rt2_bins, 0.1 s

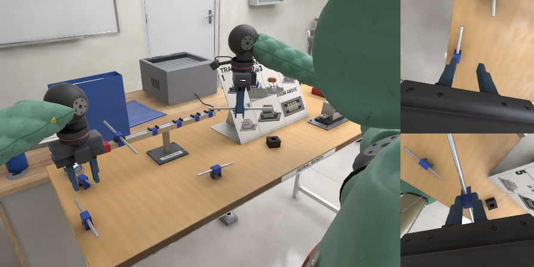R 543 -463 190, 0 0 -100, 58 -82 0, 19. L 693 20 117, 0 0 -100, -26 -97 0, 40. Base. Camera 103 304 560, 55 -69 -47, -79 -61 -2

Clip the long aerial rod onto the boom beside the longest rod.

0 136 135 129 129 129 120 254 124 134 124 128 128 128 163 128 128 128
